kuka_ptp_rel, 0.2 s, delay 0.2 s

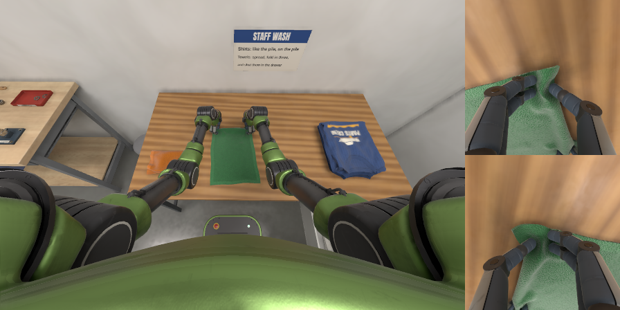R joints -9 29 59 12 -50 161, 698 -102 840, 0 0 -100, -92 -40 0, 18, tips 0 -19 146, 12 16 147, -12 17 147. L joints -9 29 59 12 -50 160, 699 101 841, 0 0 -100, 91 -41 0, 19, tips 0 19 145, 12 -17 146, -12 -17 146. Torso joints 678. Base. Head 0 63. Camera 98 0 1663, 45 0 -89, 0 -100 0

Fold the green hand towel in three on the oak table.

R: GRIP(28.8)
R: SET_thumb({thumb_x 0.0, thumb_y -1.4, thumb_z -0.1})
R: SET_index({index_x 0.0, index_y 1.6, index_z -0.1})
R: SET_middle({middle_x 0.0, middle_y 0.9, middle_z -0.1})
L: GRIP(24.5)
L: SET_thumb({thumb_x 0.0, thumb_y 2.0, thumb_z -0.1})
L: SET_index({index_x 0.0, index_y -1.4, index_z -0.1})
L: SET_middle({middle_x 0.0, middle_y -1.4, middle_z 0.0})
